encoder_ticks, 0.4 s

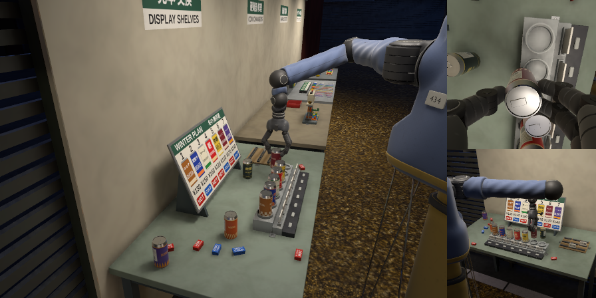R joints 89 118 -106 122 -75 -10 -48, 246 -743 184, 0 -1 -100, -77 63 -1, 42, tips 0 -32 176, 15 32 178, -15 33 178. Torso joints 912. Base. Camera 997 533 797, -32 -87 -38, -94 35 -1
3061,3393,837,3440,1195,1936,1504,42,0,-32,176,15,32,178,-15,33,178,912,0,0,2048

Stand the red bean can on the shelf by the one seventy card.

3009,3420,829,3460,1249,1930,1513,27,0,-24,174,15,25,176,-15,26,176,911,0,0,2048
